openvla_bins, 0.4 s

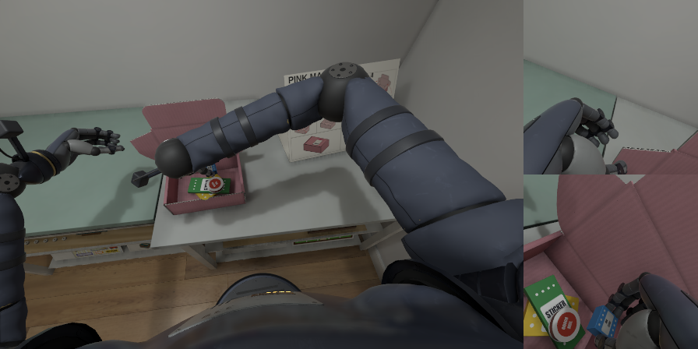R -153 -20 581, 25 44 86, -33 -80 50, 28, tips 15 26 124, 20 69 125, 4 69 125, -12 63 121, -27 64 109. L -389 -84 526, 67 -9 73, 58 68 -45, 29, tips 15 -24 124, 21 -69 126, 4 -69 125, -12 -70 121, -28 -72 109. Base. Head -9 56. Camera 1410, 0 -55 -83

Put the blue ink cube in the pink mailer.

80 125 133 129 118 114 36 128 128 128 128 128 128 128 128 128 128 128 128 128 128 128 128 128 128 128 128 128 78 128 128 128 128 128 128 128 128 128 128 128 128 128 128 128 128 128 128 128 128
